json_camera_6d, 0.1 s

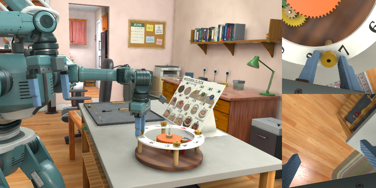R -253 12 703, 9 99 13, 36 -16 92, 110. L -4 146 977, -3 98 18, -34 16 -93, 35. Base. Camera 424, 3 -98 -17
{"right": {"position": [-0.253, 0.012, 0.703], "rotation": [-0.928, 0.034, 0.371, 0.361, -0.156, 0.919], "gripper": 0.110}, "left": {"position": [-0.004, 0.146, 0.977], "rotation": [0.941, 0.088, -0.326, -0.336, 0.157, -0.929], "gripper": 0.035}, "base": [0.000, 0.000, 0.000]}

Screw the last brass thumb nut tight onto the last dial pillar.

{"right": {"position": [-0.252, 0.012, 0.703], "rotation": [-0.928, 0.034, 0.371, 0.361, -0.156, 0.919], "gripper": 0.110}, "left": {"position": [-0.003, 0.146, 0.977], "rotation": [0.989, 0.005, 0.149, 0.145, 0.178, -0.973], "gripper": 0.035}, "base": [0.000, 0.000, 0.000]}
